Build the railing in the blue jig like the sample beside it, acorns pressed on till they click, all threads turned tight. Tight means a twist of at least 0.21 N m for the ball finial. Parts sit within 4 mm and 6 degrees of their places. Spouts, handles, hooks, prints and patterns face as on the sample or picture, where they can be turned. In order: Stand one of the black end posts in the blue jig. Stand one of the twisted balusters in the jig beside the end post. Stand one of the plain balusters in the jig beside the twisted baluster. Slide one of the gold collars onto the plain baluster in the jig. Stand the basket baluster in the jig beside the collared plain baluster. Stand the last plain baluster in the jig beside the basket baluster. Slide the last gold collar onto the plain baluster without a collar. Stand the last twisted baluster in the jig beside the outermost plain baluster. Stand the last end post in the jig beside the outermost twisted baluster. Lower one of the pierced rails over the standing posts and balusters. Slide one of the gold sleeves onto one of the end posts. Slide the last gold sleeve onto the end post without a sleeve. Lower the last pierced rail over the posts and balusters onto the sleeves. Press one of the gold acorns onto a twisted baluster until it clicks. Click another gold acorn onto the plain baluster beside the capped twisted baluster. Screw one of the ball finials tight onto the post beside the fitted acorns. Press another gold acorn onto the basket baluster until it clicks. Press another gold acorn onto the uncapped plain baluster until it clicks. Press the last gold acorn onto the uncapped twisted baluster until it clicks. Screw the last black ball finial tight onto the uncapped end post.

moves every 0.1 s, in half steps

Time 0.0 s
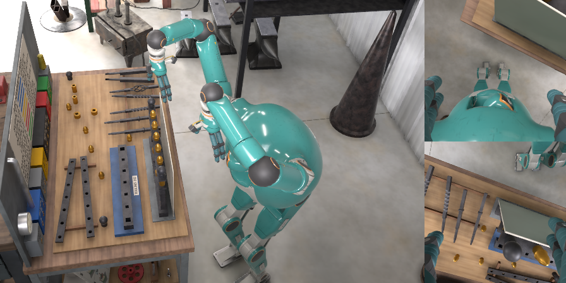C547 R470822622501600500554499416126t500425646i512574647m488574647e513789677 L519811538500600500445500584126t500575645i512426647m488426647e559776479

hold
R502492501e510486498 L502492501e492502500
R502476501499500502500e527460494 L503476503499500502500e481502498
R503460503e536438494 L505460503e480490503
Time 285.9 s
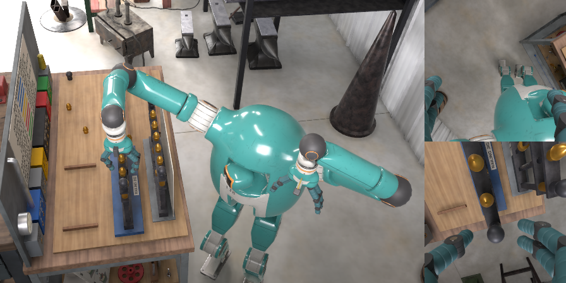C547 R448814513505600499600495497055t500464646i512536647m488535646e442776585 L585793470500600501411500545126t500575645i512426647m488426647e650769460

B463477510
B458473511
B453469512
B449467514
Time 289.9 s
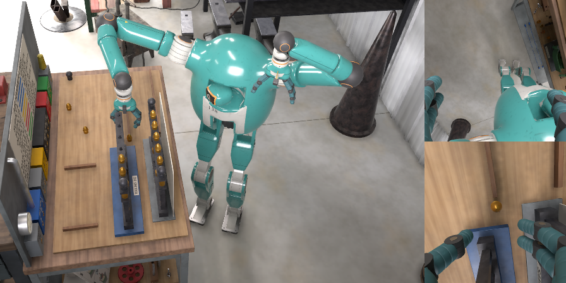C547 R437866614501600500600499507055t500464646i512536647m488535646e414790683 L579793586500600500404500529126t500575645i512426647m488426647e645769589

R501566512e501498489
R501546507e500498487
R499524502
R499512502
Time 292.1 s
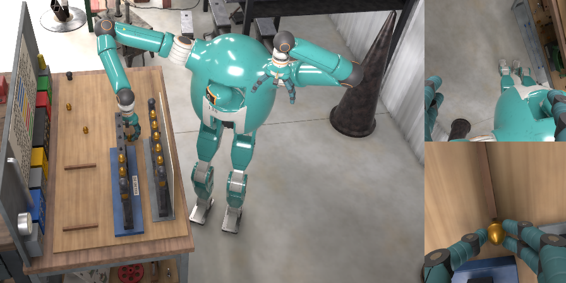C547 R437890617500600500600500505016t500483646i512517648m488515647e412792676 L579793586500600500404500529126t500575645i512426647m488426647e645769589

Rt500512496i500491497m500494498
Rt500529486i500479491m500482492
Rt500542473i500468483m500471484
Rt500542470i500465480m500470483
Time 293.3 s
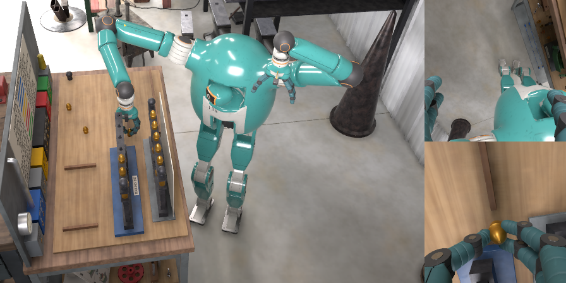C547 R437881617500600500600500506008t500488644i512515646m488511645e413791682 L579793586500600500404500529126t500575645i512426647m488426647e645769589

R500474500t500533479i500469484m500477488
R501490498t500535477i500468483m500476487
hold
R500500500t500534477
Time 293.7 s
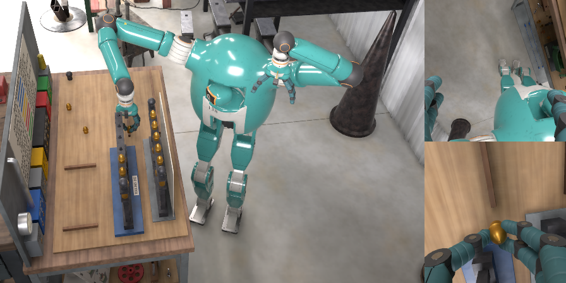C547 R437876617500600500600500506008t500488644i512515646m488511645e413791683 L579793586500600500404500529126t500575645i512426647m488426647e645769589

hold
hold
hold
R500502500
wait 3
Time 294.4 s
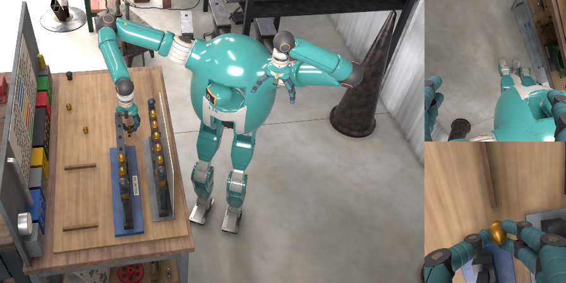C547 R437877617500600500600500506008t500488644i512515646m488511645e413791683 L579793586500600500404500529126t500575645i512426647m488426647e645769589

R499488497
R498474495502500501500
R499452488503498499500
R497434483
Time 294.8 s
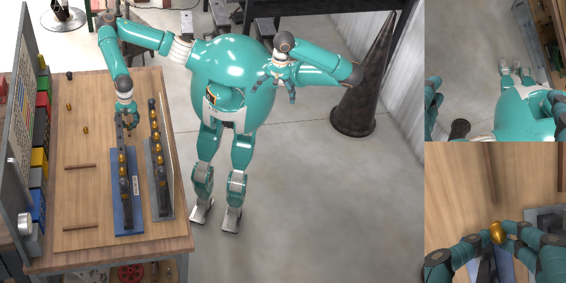C547 R437869616500600501600499507008t500488644i512515646m488511645e413790683 L579793586500600500404500529126t500575645i512426647m488426647e645769589

R496416478503498499500
R495406475505496498500
R496400473505496498500
R498400474505496498500
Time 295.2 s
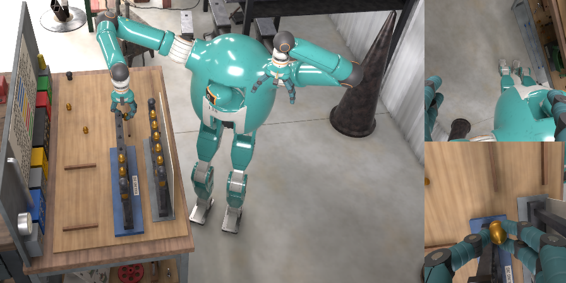C547 R436848610501600504600498509008t500488644i512515646m488511645e414787680 L579793586500600500404500529126t500575645i512426647m488426647e645769589

R497404476505496498500
R495404475505496498500e512468468
R497408471505496498500e516464461
R499416463503496499500t500533478i500468482e517464457
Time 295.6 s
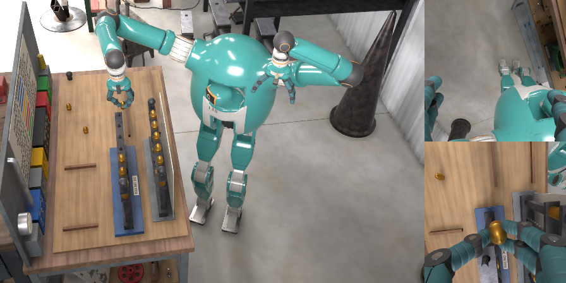C547 R435828604503600508599496513008t500488644i512515646m488511645e417780673 L579793586500600500404500529126t500575645i512426647m488426647e645769589

R501438446503496499500
R504452430
R505476415498498499500
R508488405496498498500
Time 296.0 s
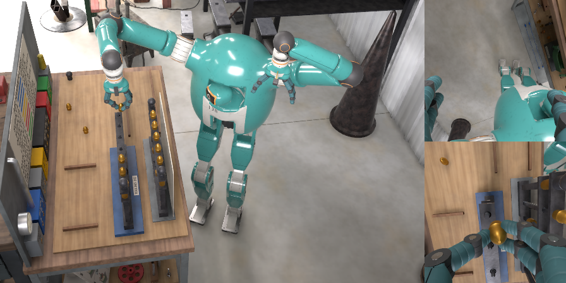C547 R436819588504600508599495515008t500488644i512515646m488511645e422774659 L579793586500600500404500529126t500575645i512426647m488426647e645769589

R508494401496498498500
R508494401
R508494401496498500500e550494411
R508494401496498500500
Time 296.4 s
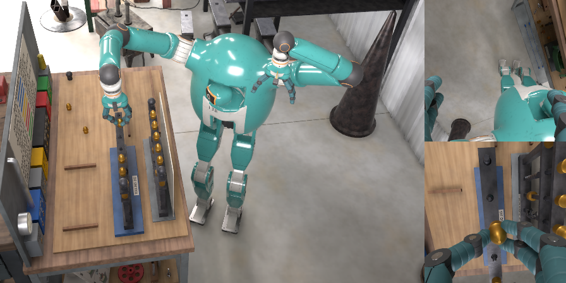C547 R438817566505600506599494516008t500488644i512515646m488511645e431773639 L579793586500600500404500529126t500575645i512426647m488426647e645769589

R509496403496498500500
R509500408
R505504424496500498500
R505510446
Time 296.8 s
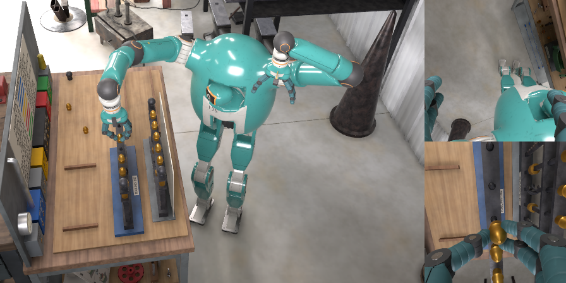C547 R440818548506600504598493517008t500488644i512515646m488511645e446777619 L579793585500600500404500529126t500575645i512426647m488426647e645769589

R501512471
R498512490
R496506498499500502500
hold
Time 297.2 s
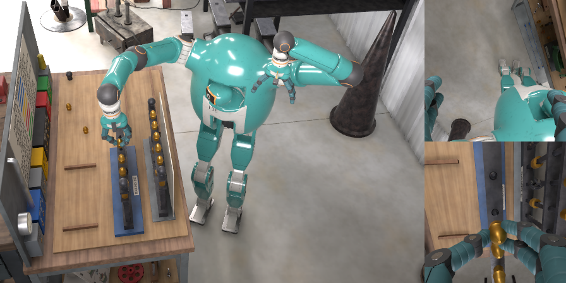C547 R440820545506600504598494517008t500488644i512515646m488511645e449780614 L579793586500600500404500529126t500575645i512426647m488426647e645769589

hold
hold
R499506506
R498512513498500499500
R496514516
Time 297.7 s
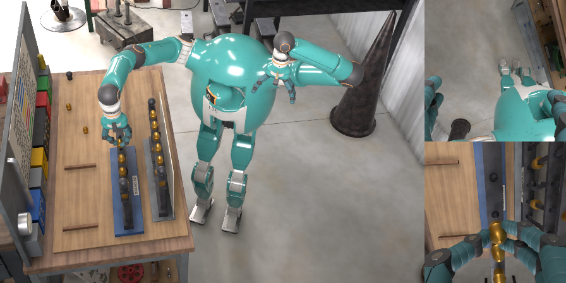C547 R440821546505600504598494517008t500488644i512515646m488511645e446779617 L579793586500600500404500529126t500575645i512426647m488426647e645769589

R497514514
R500514509t500533479i500467482
R501512503
R500512500
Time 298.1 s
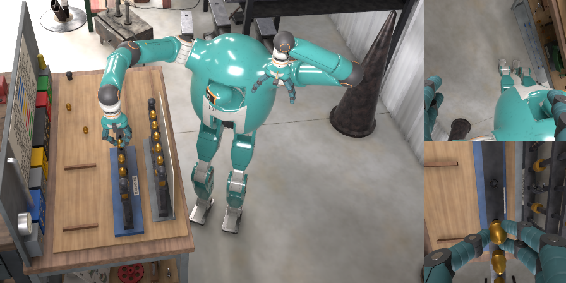C547 R440824548506600503598494517008t500488644i512515646m488511645e442779620 L579793586500600500404500529126t500575645i512426647m488426647e645769589

R500516500
R500518500
R500518500
hold
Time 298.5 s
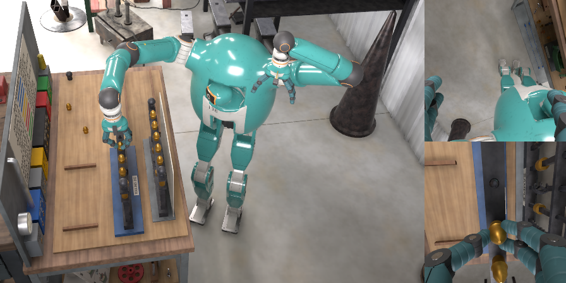C547 R440828548506600503598494517008t500488644i512515646m488511645e441781620 L579793586500600500404500529126t500575645i512426647m488426647e645769589

R500504500
hold
hold
R498512499
R498520499
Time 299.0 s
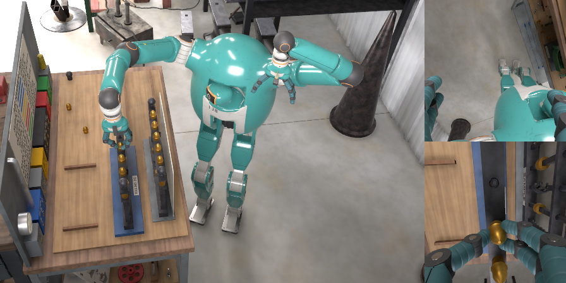C547 R440828548506600502598494517008t500488644i512515646m488511645e441781621 L579793586500600500404500529126t500575645i512426647m488426647e645769589

R498526499
R498532499t500535476i500469484m500475486
hold
R496528498
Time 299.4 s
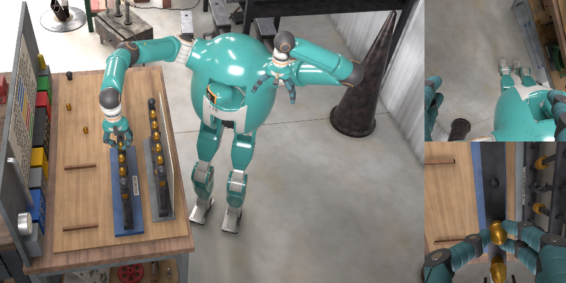C547 R440828549506600502598493517008t500488644i512515646m488511645e441781621 L580794586500600500404500529126t500575645i512426647m488426647e645769589

R495516497t500537474i500466482m500473485
R496502498t500538472i500465481m500471484
R496496498
R498490499m500471483
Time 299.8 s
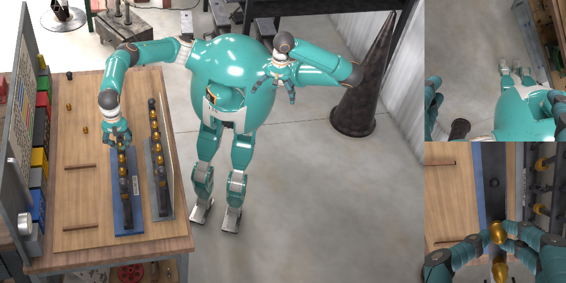C547 R439828548507600504598493517008t500489644i512515646m488511645e441781620 L579793585500600500404500529126t500575645i512426647m488426647e645769589

R500490500
hold
Rt500537473i500466481m500472484
hold
Rt500529482i500473487m500478489
R502498501t500511495i500490497m500492497
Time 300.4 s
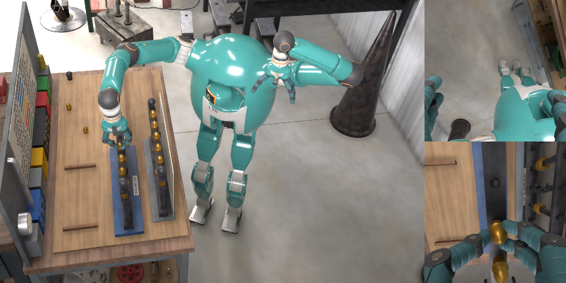C547 R439828548506600503598493517008t500488644i512515646m488511645e441781620 L579793586500600500404500529126t500575645i512426647m488426647e645769589

R502502501t500499500i500501500m500501500
Rt500498500i500502500m500502500
Rt500497500i500503500m500503500
Ri500503499m500503499
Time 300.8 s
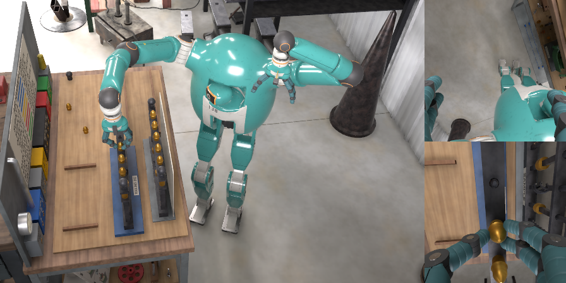C547 R440828548506600503598494517013t500485644i512518647m488513645e441780621 L579793586500600500404500529126t500575645i512426647m488426647e645769589

Rt500498499
Rm500502500
Rt500498500i500500501m500503501
R500500500t500493501i500503500m500507501
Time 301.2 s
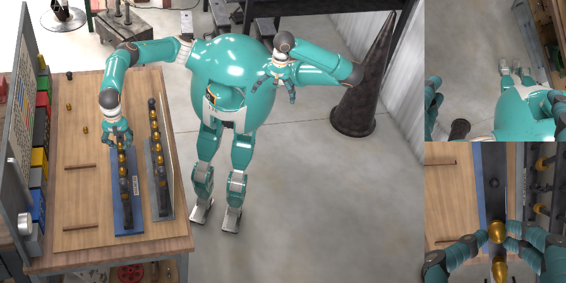C547 R440828548506600503598494517019t500483644i512521647m488517645e441781620 L579793586500600500404500529126t500575645i512426647m488426647e645769589

R500494500t500484501i500512500m500515501
R500486500t500482501i500515500m500517501
R500472500
R499462502
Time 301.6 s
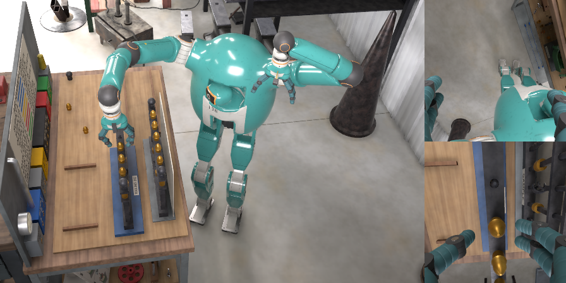C547 R439823549506600503598494517052t500465645i512534647m488533646e442780620 L579793586500600500404500529126t500575645i512426647m488426647e645769589

R491462513
R482472527500502500500m500502500
R467490546
R456508565499502502500
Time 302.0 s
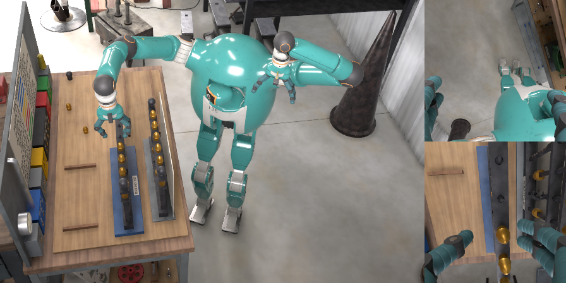C547 R434819556506600503598494516054t500464645i512535647m488535646e439777625 L579793586500600500404500529126t500575645i512426647m488426647e645769589

R447520576499504502500
R445526582e442498587
R444532584499502502500
R445534582499504502500
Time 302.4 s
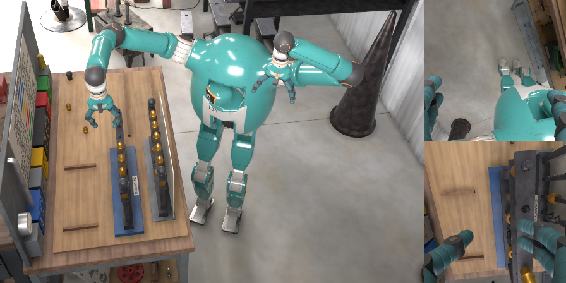C547 R422825574504600501599496514055t500464645i512535647m488535646e425776644 L579793586500600500404500529126t500575645i512426647m488426647e645769589

R446540580
R448548575502504501500
R450556571501504503500
R455562567
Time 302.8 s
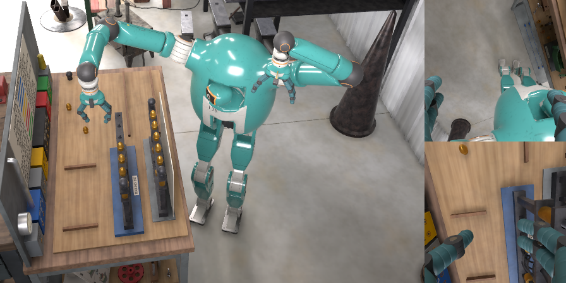C547 R411836590503600501599497511055t500464645i512535647m488535646e417782662 L579793586500600500404500529126t500575645i512426647m488426647e645769589

R456568565499502502500
R456568565501504503500
R456568565
R455568567499502502500
